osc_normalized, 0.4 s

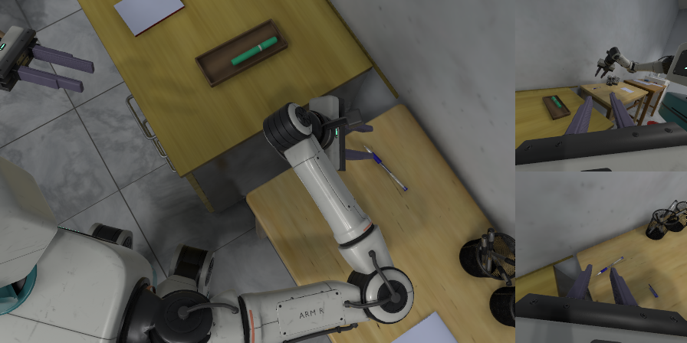R 457 -472 149, 29 -60 -75, -96 -24 -18, 43. L 441 100 200, 0 -100 -7, -94 -2 33, 42. Camera 141 -329 1022, 23 6 -97, 24 -97 0

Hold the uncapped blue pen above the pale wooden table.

[0.104, -0.137, -0.291, -0.020, 0.141, -0.424, 0.33, 0.000, 0.000, 0.000, 0.000, 0.000, 0.000, 0.35]
